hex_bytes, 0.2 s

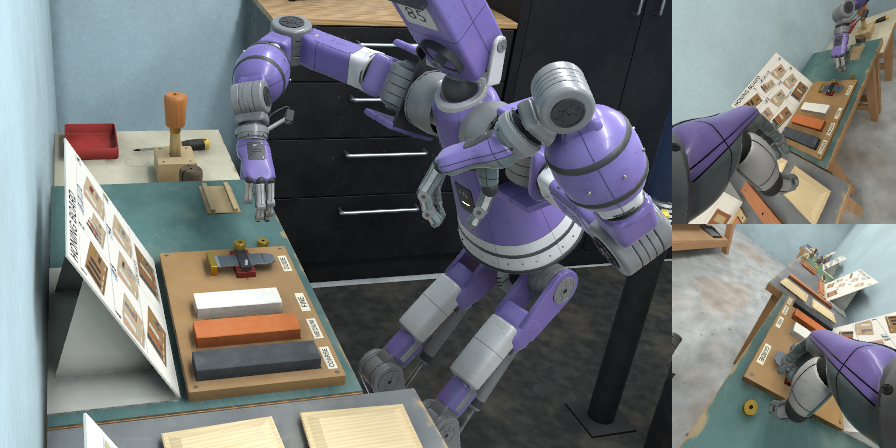R -83 741 1494, 0 100 0, 22 0 -97, 38, tips 15 20 124, 24 73 125, 6 74 125, -10 40 66. L 211 494 1024, 0 100 0, 95 0 -30, 30, tips 15 -24 124, 21 -69 126, 4 -69 125, -12 -70 122. Base. Camera 834, 4 45 89, 100 -9 0

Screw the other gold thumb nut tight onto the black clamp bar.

8177E18437FC80061E9C2800800800800800800800800800800800800800800800800800800AF5800800800800800800800800800800800800800800800
